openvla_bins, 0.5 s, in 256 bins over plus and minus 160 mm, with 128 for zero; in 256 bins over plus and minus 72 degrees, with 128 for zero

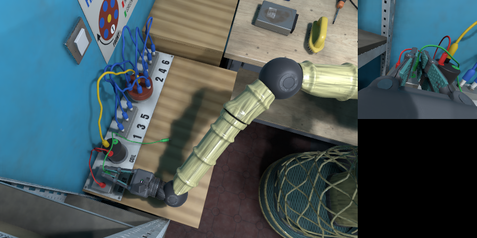R -234 182 831, -96 -27 8, 29 -89 36, 11. Camera 953, 2 -36 -93

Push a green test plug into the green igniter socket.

124 126 131 128 128 128 0
